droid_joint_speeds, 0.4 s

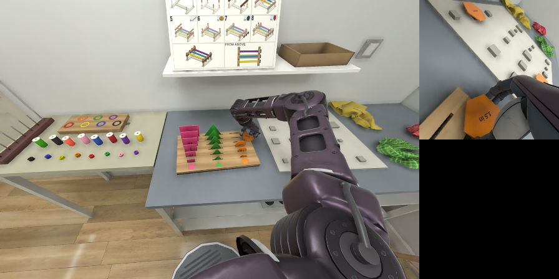R joints 94 54 -126 70 -102 79 -50, 483 -460 30, 2 11 -99, -33 -94 -11, 58, tips 12 4 104, 21 76 105, 5 75 105, -8 36 48, -18 35 44. Torso joints 637. Base. Head -28 47. Camera 121 -41 558, 60 -32 -73, -47 -88 0

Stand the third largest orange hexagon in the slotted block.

[-0.02, -0.01, 0.00, -0.02, 0.00, -0.01, -0.01, 0.46, 0.002, -0.001, 0.000, -0.002, -0.001, 0.000, 0.000, 0.000, 0.000, 0.000, 0.000, 0.000, 0.000, 0.000, 0.000, 0.000, 0.000, 0.000, 0.000, 0.00, 0.00]
